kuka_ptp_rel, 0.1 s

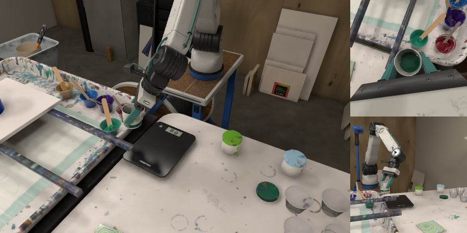R joints 77 25 97 -42 55 -83, 257 -682 138, -49 -29 -82, -50 87 0, 57. Camera 732 -1235 715, -38 67 -63, 87 49 1

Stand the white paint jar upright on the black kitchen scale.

PTP_REL {A1 -1.93, A2 0.85, A3 -0.74, A4 -0.02, A5 1.07, A6 1.66}
GRIP(44.4)
